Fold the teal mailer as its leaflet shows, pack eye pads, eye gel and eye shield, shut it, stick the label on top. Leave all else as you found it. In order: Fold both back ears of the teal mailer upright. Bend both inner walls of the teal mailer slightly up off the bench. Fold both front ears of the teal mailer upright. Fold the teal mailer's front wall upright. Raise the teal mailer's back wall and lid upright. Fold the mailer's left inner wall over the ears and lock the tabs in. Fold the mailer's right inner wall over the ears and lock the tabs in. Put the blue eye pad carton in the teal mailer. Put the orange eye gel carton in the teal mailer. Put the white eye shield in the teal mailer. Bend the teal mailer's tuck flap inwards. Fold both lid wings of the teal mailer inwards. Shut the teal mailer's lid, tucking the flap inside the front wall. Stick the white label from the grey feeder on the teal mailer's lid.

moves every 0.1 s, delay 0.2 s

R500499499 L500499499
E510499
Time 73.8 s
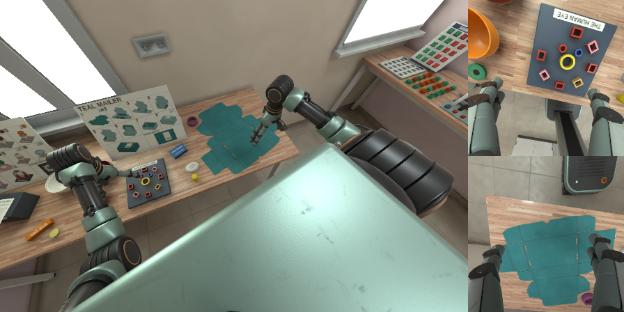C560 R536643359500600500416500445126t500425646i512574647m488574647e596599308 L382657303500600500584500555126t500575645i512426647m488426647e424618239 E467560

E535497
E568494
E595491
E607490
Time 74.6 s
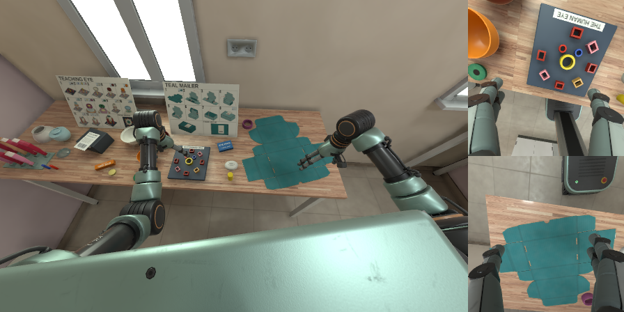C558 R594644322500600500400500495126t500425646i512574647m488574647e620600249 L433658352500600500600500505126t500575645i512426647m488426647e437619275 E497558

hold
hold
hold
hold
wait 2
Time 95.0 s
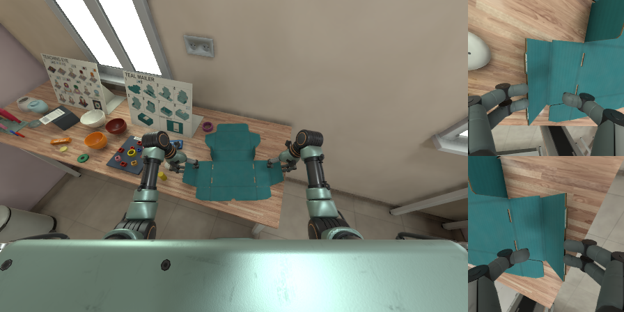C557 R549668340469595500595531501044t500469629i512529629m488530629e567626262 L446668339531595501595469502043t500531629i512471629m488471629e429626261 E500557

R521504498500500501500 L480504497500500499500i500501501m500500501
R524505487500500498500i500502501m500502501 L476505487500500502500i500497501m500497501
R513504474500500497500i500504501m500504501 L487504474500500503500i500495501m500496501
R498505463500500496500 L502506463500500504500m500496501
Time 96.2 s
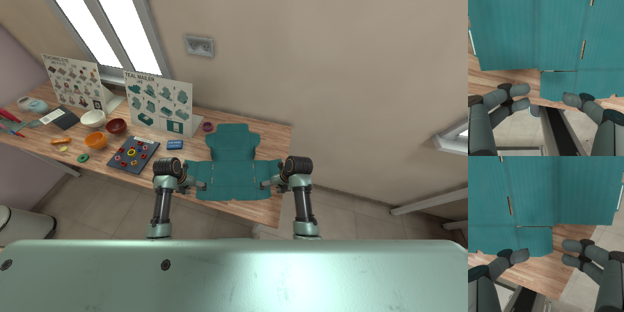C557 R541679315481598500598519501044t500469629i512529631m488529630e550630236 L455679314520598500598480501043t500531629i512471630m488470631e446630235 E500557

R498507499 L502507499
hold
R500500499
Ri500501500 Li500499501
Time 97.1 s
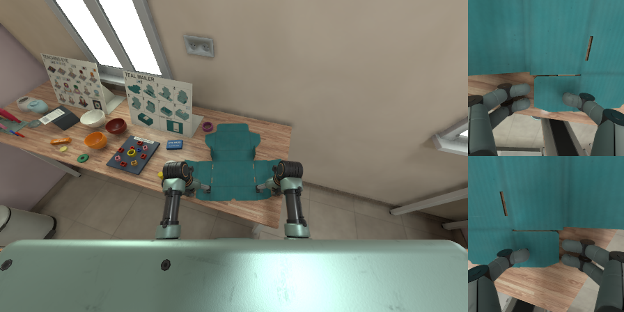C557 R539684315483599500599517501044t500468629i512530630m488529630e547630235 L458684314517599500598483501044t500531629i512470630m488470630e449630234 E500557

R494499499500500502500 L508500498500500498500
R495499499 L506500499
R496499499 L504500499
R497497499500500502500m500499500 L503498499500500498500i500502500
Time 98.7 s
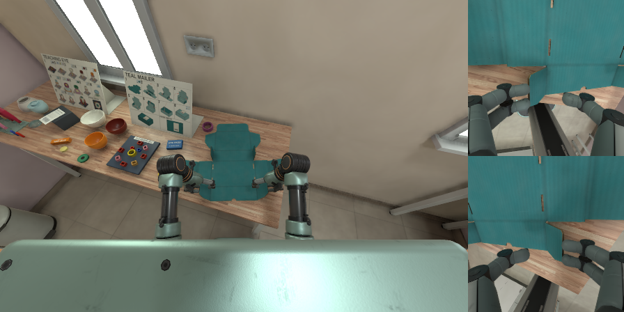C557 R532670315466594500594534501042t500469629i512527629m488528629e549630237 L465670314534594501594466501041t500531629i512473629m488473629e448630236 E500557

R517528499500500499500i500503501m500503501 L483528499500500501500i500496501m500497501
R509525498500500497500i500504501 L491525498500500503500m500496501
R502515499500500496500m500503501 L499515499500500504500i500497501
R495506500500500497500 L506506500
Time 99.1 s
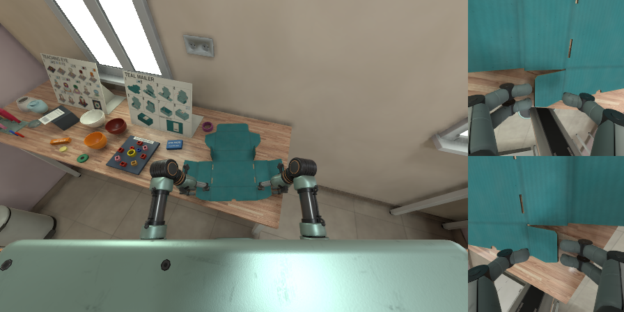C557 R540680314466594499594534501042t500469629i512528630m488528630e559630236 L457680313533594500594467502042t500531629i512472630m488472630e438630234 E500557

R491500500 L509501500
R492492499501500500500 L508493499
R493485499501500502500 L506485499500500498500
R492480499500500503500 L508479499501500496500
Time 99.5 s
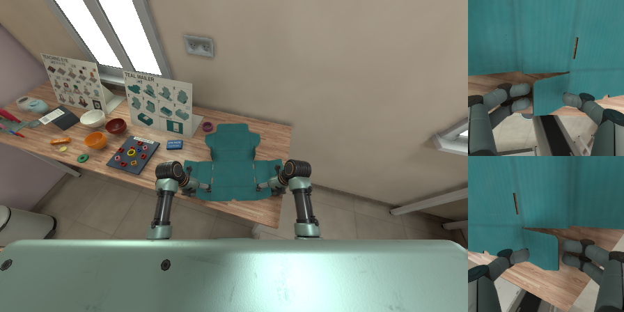C557 R537680314469595500595531501044t500469629i512530630m488530631e555630235 L460681313531595500595469502043t500531629i512470631m488470631e443630234 E500557

R488478499500500505500 L512477499500500495500
R484477499500500508500 L516477500500500493500
R481479499500500511500 L519479500500500489500
R478483499499500514500 L522483499500500486500
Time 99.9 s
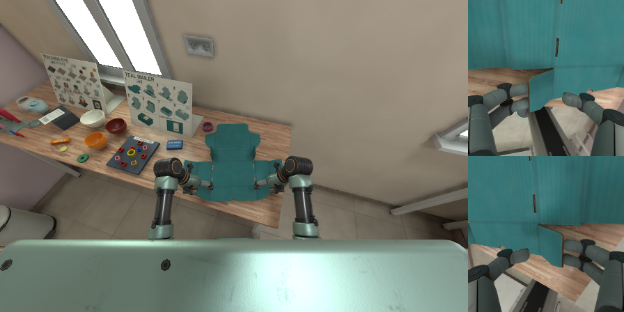C557 R532672314462592500592538501044t500469629i512530630m488530631e553630236 L465672314538593501593462502044t500531629i512470631m488470631e444630235 E500557

R475488499499500516500 L525488499500500484500
R475496499500500517500 L525496500500500482500
R475503499500500519500 L525503499501501481500
R475509499500500519500 L524509499501500482500
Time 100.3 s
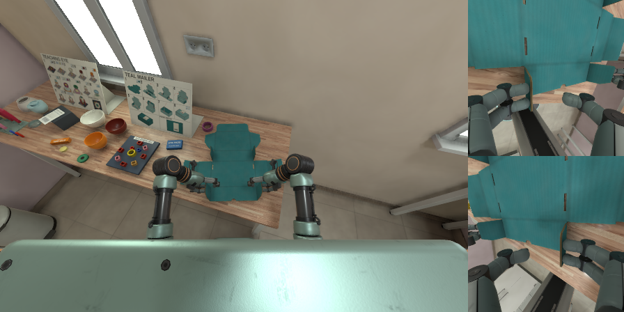C557 R522667314443582499582557501045t500469629i512530630m488531631e554630236 L476667314558582501582442502044t500531629i512470631m488470631e443630235 E500557

R476512499500500518500 L524512499500500482500
R478509498500500518500 L522509500500500482500
R481504499500500518500 L519504500501500482500
R489505499500500518500m500499499 L511505499501500482500
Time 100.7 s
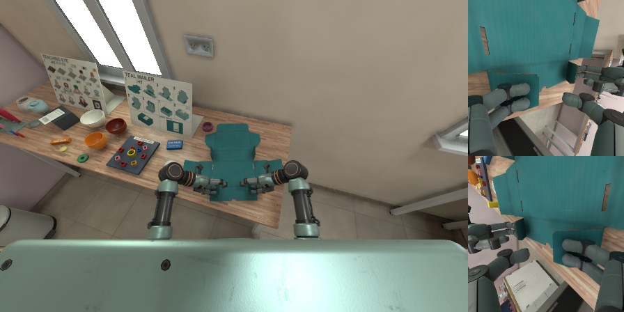C557 R511670314423563499563577501044t500469629i512530630m488530631e556630236 L486670314577564500564423501044t500531629i512470631m488470631e441630234 E500557

R497507499500500517500 L503507499500500483500
R501505499500500510500m500499500 L499505500500499490500
L500502499500499496500
Rm500501501
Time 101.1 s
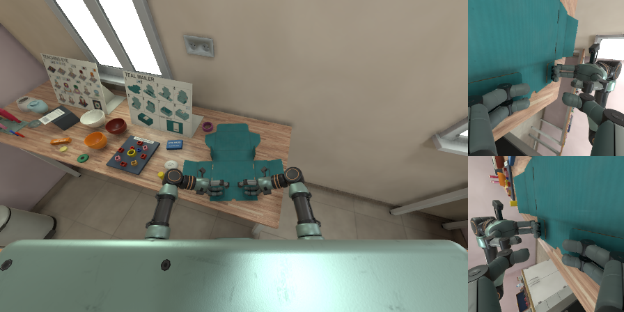C557 R508672314411545498545589500043t500469629i512529630m488529630e560630237 L489672314589545501545411501043t500531629i512471630m488471630e437630235 E500557

R501500499i500501501 L499500499500501501500i500498500
R509494499501496494500 L492494498500504506500
R517487499501493489500i500502501m500502501 L484487498500507511500m500498501
R519485499501496490500m500501500 L481485498500505510500m500499500
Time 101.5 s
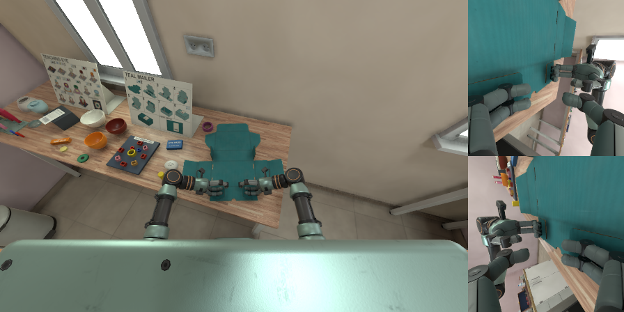C557 R509671314412548497547588502044t500468629i512529631m488529630e561630238 L488671314588548499548412500043t500531629i512471630m488471630e436630236 E500557

R517488499500501494500 L482488499500500506500i500499501
R522485499500504494500 L478485498500496506500
R527479500500505493500i500500499 L472479499501495507500
R522476499 L478476499500496504500i500501500
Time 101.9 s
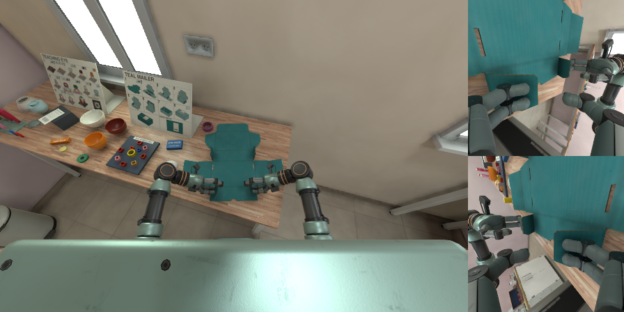C557 R518666314419558496558581502045t500468629i512530631m488530631e566630237 L479666313581558498558419499044t500531629i512469631m488470631e430630235 E500557

R512475500500501498500 L488476499
R505483500 L496484500500500500500
L499494500
hold
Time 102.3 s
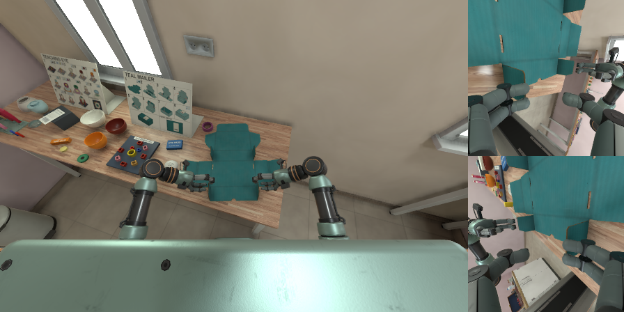C557 R525657314422562499562578501044t500468629i512530630m488530631e574629236 L472657314579561501561421501044t500531629i512470631m488470631e422629234 E500557

hold
hold
R498499498500500501500 L503499505507506501500t500503502i500496502m500496503
R496497496500500502500 L506499512516513501500t500506508i500488513m500488514
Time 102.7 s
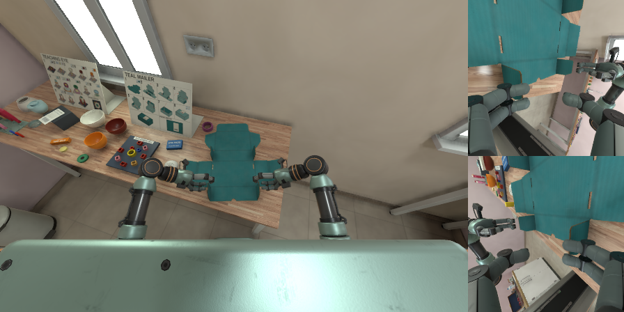C557 R525657314421562498562579501044t500468629i512530630m488530631e574629236 L472657314579561501561421501044t500531629i512470631m488470631e422629234 E500557

R492495494500500504500 L511500519525522502500t500512515i500487515m500487515
R489493491500500506500 L514500524532528503500t500511514
R485491488500500507500 L515500526535530503500t500507508m500495505
R483490486500500508500 L515500526536531502500
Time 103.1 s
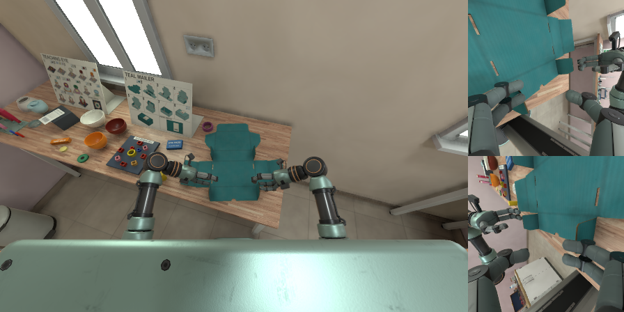C557 R521655312418557498557582501045t500468629i512530630m488530631e573629234 L477657321577564499557430457069t500543643i512456645m488457645e430630243 E500557

R484491484500500509500 L515500526536531502500
R487494481500500509500 L515500526537531503500m500501500
R493499478500500509500 L515500526537531503500
R499503476500500508500 L516501526536531503500
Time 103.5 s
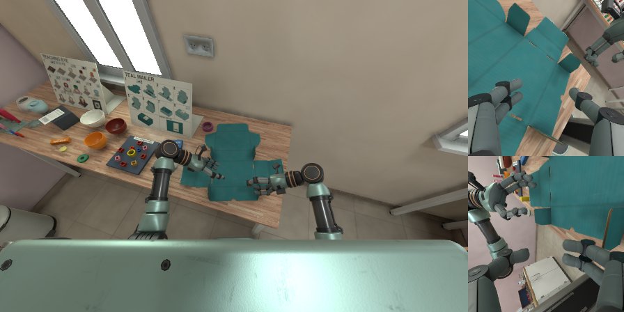C557 R515651306412547498547588500045t500468629i512530630m488530631e570629227 L483658333574567499527468409072t500545646i512456646m488455647e439628254 E500557

R502508480500500507500 L517510522529525502500
R501513486500500505500 L519522517521517502500
R500517493 L520534511510508501500
R500520498 L519541507504503500500
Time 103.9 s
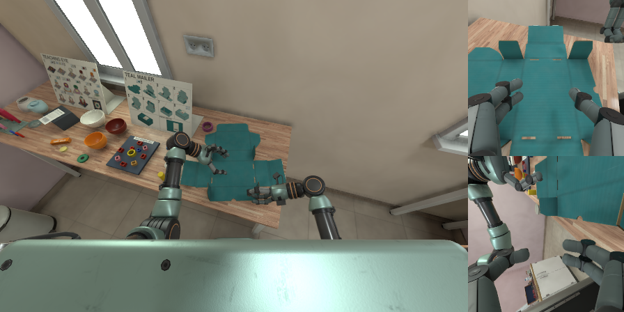C557 R514655298408538499538593500045t500468629i512530630m488530631e572627219 L490663342572569501493509401071t500545646i512456646m488456647e446626263 E500557

R500521500 L512537503
R499521501 L504530500
R499518500 L500520497
R500515500 L499515494
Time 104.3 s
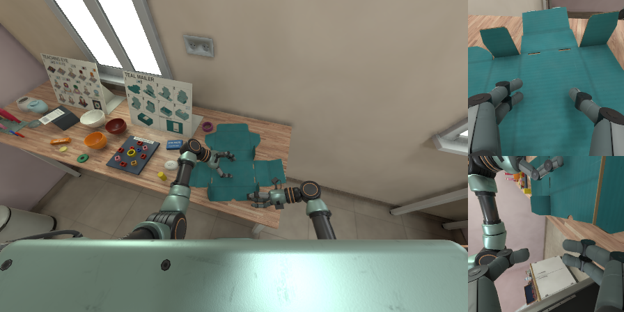C557 R514663298407537498537593500045t500468629i512530630m488530631e570628220 L496678344572569501490512401071t500545646i512456646m488456647e449624265 E500557

R500511500 L499513493
R500507501500500500500 L499515494t500502501
Lt500504501
Lt500505502
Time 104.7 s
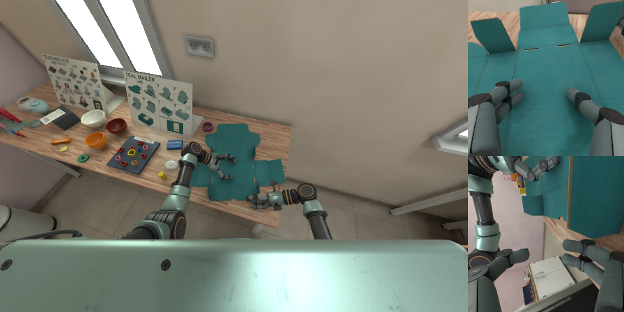C557 R515669299407538498538593501045t500468629i512530630m488530631e569628223 L496680345573568500490511401068t500541644i512456646m488456647e449624267 E500557

Lt500506502
Lt500507502
Lt500508502
hold
R500500502 Lt500509501m500499500
Lt500509501
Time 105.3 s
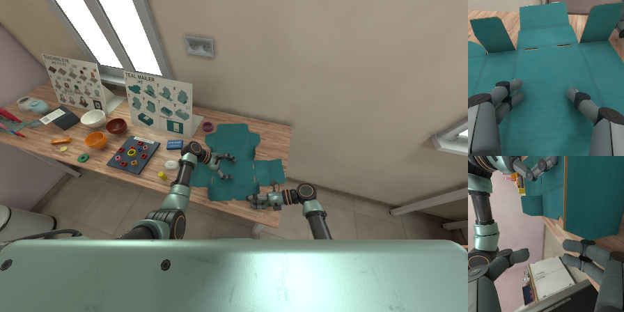C557 R515669298407538499538593501045t500468629i512530630m488530631e569628223 L496680345573568499490510401068t500542645i512456646m488456647e449624268 E500557

Lt500510501
hold
Lt500510501
Lt500511501
R500499502
R500498505 Lt500512501
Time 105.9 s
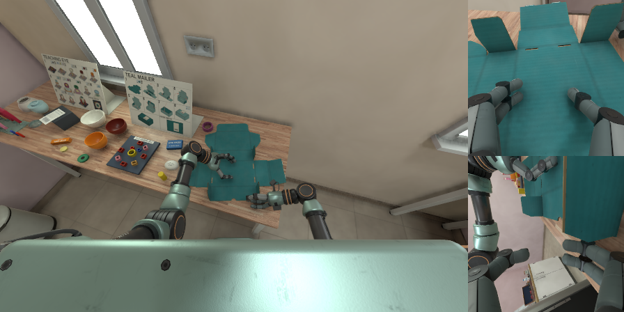C557 R515669299407538498538593500045t500468629i512530630m488530631e569628223 L496680345573568499490510401069t500543645i512456646m488456647e449624268 E500557

R500495507
R500491508
R500488508 Lt500512500
R500487509
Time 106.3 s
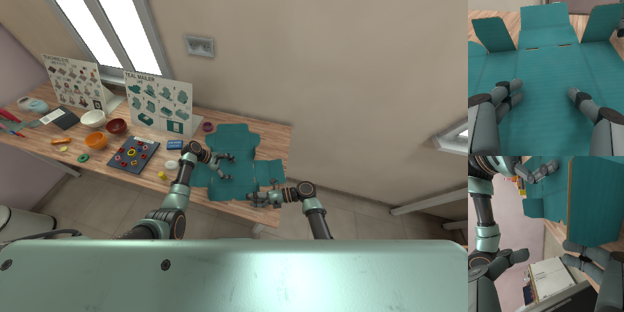C557 R514667301407538499538593500045t500468629i512530630m488530631e569629225 L496680345573568499490510401070t500544645i512456646m488456647e449624268 E500557

R500485511i500500501 Lt500513500
R500484513
R499483518i500499501
R499483523
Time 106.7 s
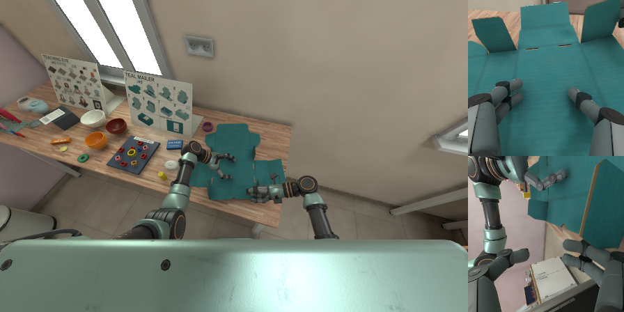C557 R514661305407538498538593500045t500468629i512531631m488530631e570629227 L496680345573568499490510401070t500544645i512456646m488456647e449624268 E500557

R499485527i500499500 Lt500514500
R499489531
R498494532
R497498533
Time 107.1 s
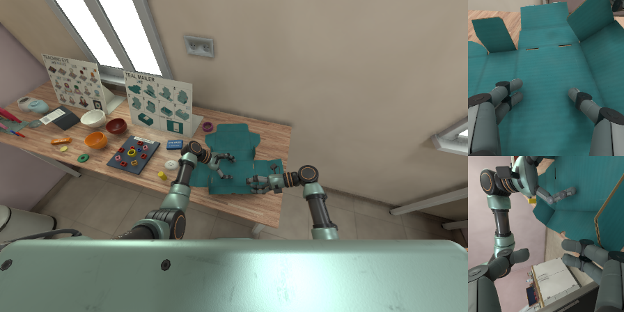C557 R514655315407538499538593499044t500468629i512528631m488530631e569630237 L496680345573568500490510401071t500544645i512456646m488456647e449624268 E500557

R497502532i500502500 Lt500513501
R497505531
R498507529i500503500
R498508527
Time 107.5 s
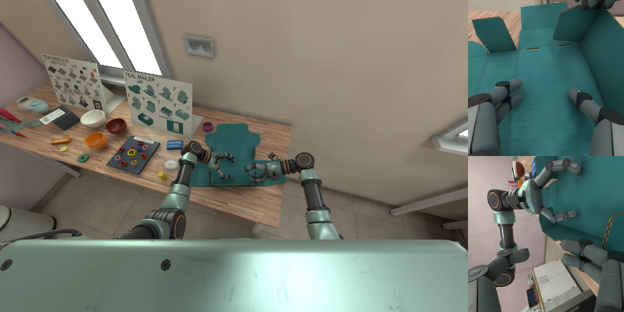C557 R513655327407538499538593500043t500468629i512528631m488530631e566629249 L496680345573568499490510401071t500544645i512456646m488456647e449624268 E500557

R498507520i500503500 Lt500512500
R499505510i500501500
Ri500499500
Ri500499500m500504501
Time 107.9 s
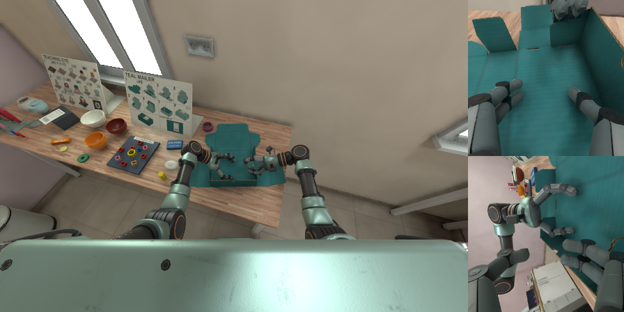C557 R512657335408538498538592500043t500468629i512531631m488527630e565628258 L496680345573568499490510401071t500544645i512456646m488456647e449624268 E500557

Rm500505501
L499509493t500501497i500508489m500508489
Rm500506501 L497499493t500494491i500512484m500512484
L495481495t500493488i500511486m500511486
Rm500507501 L493458499t500489488i500510493m500510493
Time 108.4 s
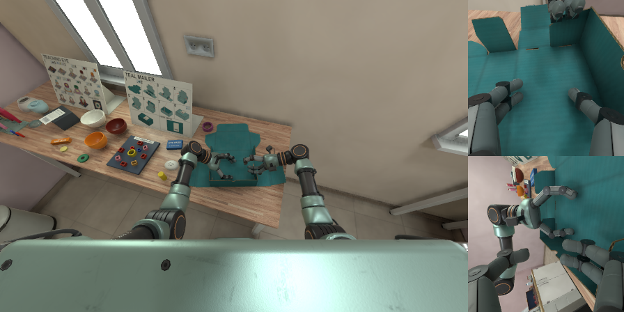C557 R512657336408538499538592500043t500468629i512530631m488527630e565628257 L496680344573569499490509401062t500542643i512462641m488462641e449625266 E500557

Rm500507501 L492452495501499500500t500491492i500510498m500510498
R500503498m500507501 L493459486498498500500i500511500m500512500
Rm500507501 L494474472496496500500t500496499i500505500m500505500
Rm500507501 L495491457493494500500t500495500i500505500m500505500
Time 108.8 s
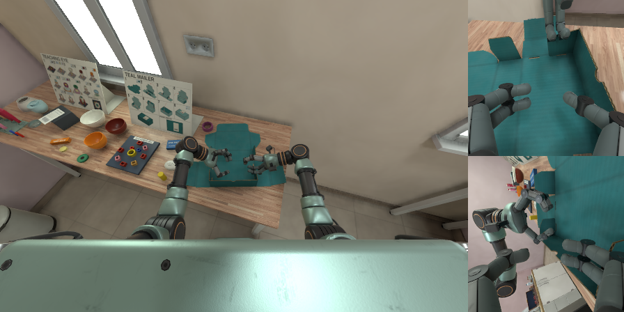C557 R512657335408538499538592500044t500468629i512530631m488528630e565628257 L493664342572570501491511401038t500530630i512475631m488475631e449626260 E500557

L497506453492493499500t500492500
Rm500507501 L500517465494495499500t500495500
L503527479497497500500t500496500
L506535492498499500500t500496500
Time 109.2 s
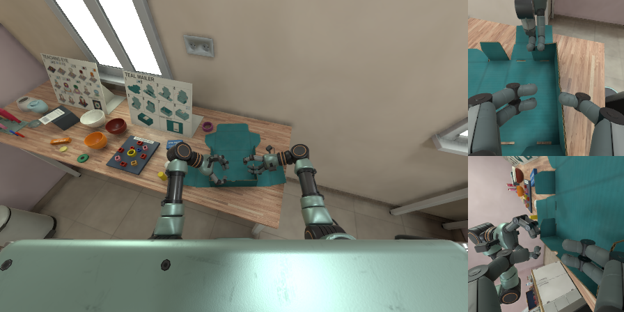C557 R512657336408538499538592500044t500468629i512530631m488530631e565628257 L491662326572569502500502400025t500524630i512481631m488481631e450630244 E500557

L507535498t500498499i500503499m500503499
L506530501t500498500i500501500m500501500
L503522500t500499500i500499500
L501513500i500499500m500499500
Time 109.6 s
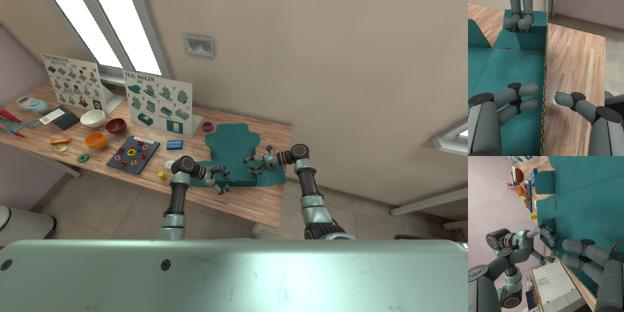C557 R512657335408538499538592500044t500468629i512530631m488530631e565628257 L493676322572569501501499400020t500520629i512483630m488483631e451630243 E500557

L500507499
hold
hold
hold
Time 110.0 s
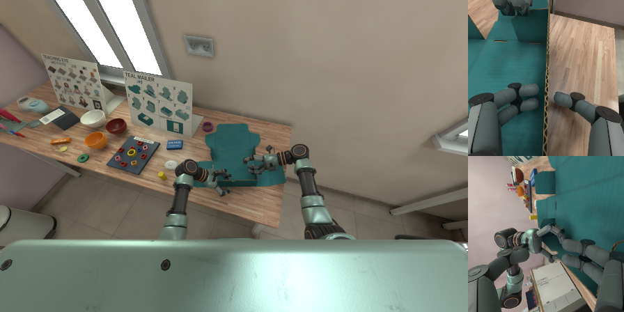C557 R512657336408538499538592500044t500468629i512530631m488530631e565628258 L494680323571570501502500400020t500519630i512482630m488482631e451629243 E500557

hold
L501505498t500495500i500505500m500505500
L501507497
L501508497t500495500i500505500m500505500
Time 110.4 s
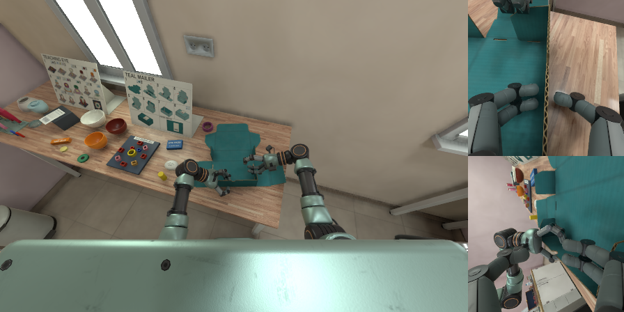C557 R512657336408539499539592500044t500468629i512530631m488530631e565628258 L493680323570571501502500400018t500518630i512483630m488483631e451629243 E500557

L501510497t500497500i500505500m500505500
L501511497t500497500i500505500m500505500
L501511497t500497500i500505500m500505500
L501511496t500496500i500505500m500505500
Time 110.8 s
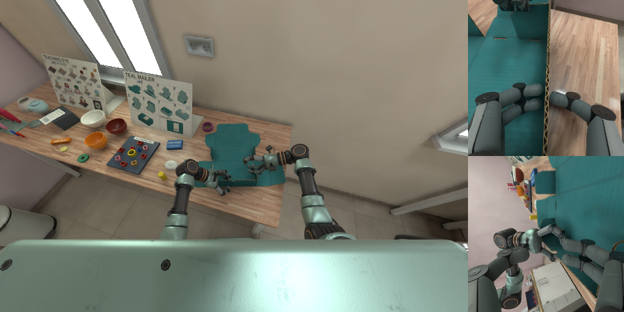C557 R512657336408538499538592501044t500468629i512530631m488530631e565628258 L493681323569572502502501400006t500513630i512489630m488489631e451629244 E500557

R500502499m500506500 L502511496t500496500i500505500m500505500
R499493500500500501500 Lt500499498i500501499m500501499
R498484505502500500500 Lt500494495i500505496m500505496
R498485523507501498500m500499500 Lt500488490i500509493m500509493
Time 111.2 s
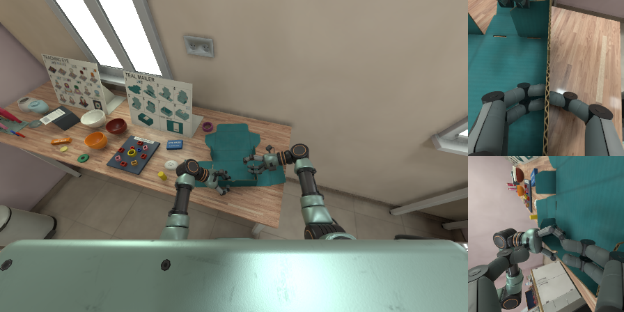C557 R512656336408538498538592501046t500468629i512530631m488534631e565628258 L493681323568573502502501400000t500511630i512493631m488494631e452629244 E500557

R498494542513502495500m500496500 Lt500485489i500512492m500512492
R498500554517502493500m500495500 Li500511493m500511493
R498503556517502492500 Lt500485490i500513493m500512493
R498504556517502492500
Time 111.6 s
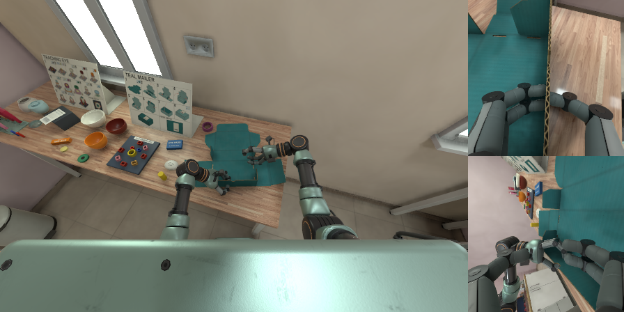C557 R512652351410543507544589515045t500469629i512530631m488532631e563625268 L493681323568574502503501400000t500509628i512494629m488494630e452629243 E500557

R498504554518502492500
R498507551517503493500 Lt500485489
R498514543514503494500
R499528525508502496500
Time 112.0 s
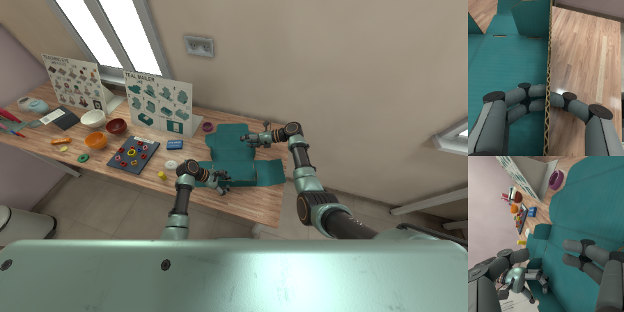C557 R511654374415549521553577535044t500469629i512530631m488530631e560616283 L493681323568573503503501400000t500509629i512494630m488494630e452629243 E500557

R499539509
R499537500
R500526499500500499500
R500514497
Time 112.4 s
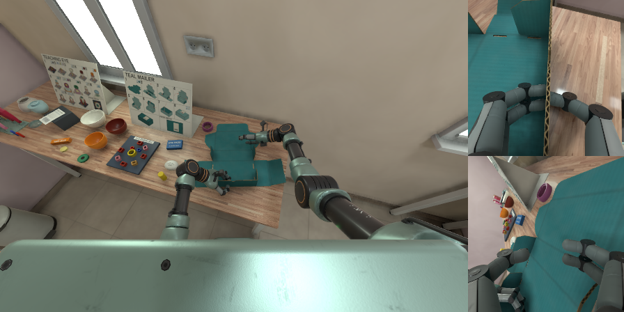C557 R511668380417550525556573539044t500469629i512530631m488530631e559610291 L493681323568573503503501400000t500509629i512494630m488494630e452629243 E500557

R501503495
R501495492500500501500
R501488491500499502500
R501483488500498504500
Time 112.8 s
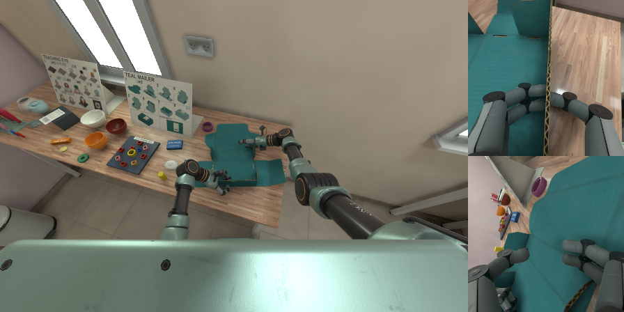C557 R511670378417550525556573540044t500469629i512530631m488530631e559611290 L493681323568573503503501400000t500509629i512494630m488494630e452629243 E500557

R502481486499497505500
R502480482499497506500
R501479478499497507500
R501482473499497508500m500498499
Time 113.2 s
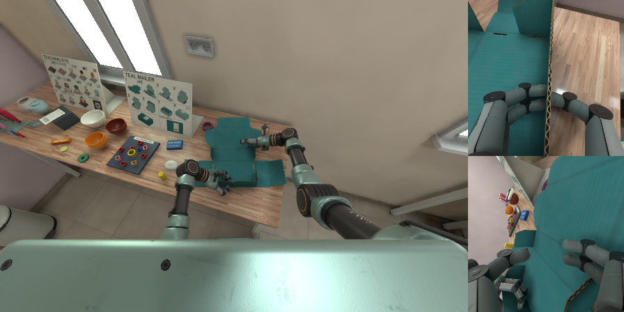C557 R512662372413545522550576542045t500469629i512530631m488531631e561616283 L493681323568573502502501400000t500509629i512495630m488495630e452629243 E500557

R502485470499496508500
R502491468498497507500m500497499
R501496466497498506500
R500502468492500506500
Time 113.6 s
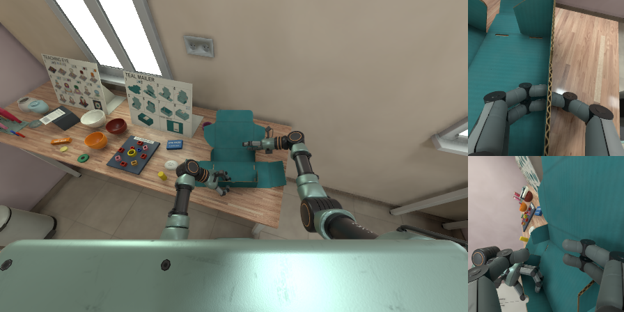C557 R513655361408536517539580545044t500469629i512530631m488530630e564622273 L493681323568573502502501400000t500510629i512495630m488495630e452629243 E500557

R501505473486502506500
R501506481485503505500
R500506488487504503500m500501501
R499506492488504502500m500502501
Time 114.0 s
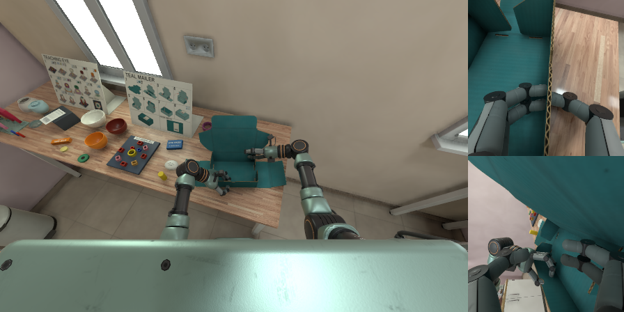C557 R513655350406531514534588533043t500469629i512530631m488527630e565626264 L493681323568573502501501400000t500510629i512495630m488495630e452629244 E500557

R499506493489504502500m500503501
R499504496m500504501
R499503500497501501500m500505501
hold
